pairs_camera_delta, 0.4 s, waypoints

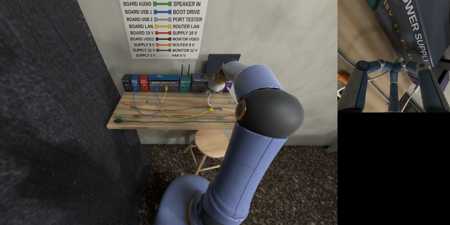R 261 -138 717, 1 19 98, 85 -51 9, 0, tips 0 -9 133, 5 3 130, -8 5 133. Base. Head 0 44. Camera 440, 0 -72 -69

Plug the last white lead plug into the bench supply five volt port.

position x=+0 y=-5 z=+6 rotation rx=+0.7 ry=-0.4 rz=+0.1 grip=-1 thumb thumb_x=+0 thumb_y=+8 thumb_z=-6 index index_x=-8 index_y=-5 index_z=-6 middle middle_x=+11 middle_y=-7 middle_z=-9 | base forward=+0 left=+0 turn_left=+0.0
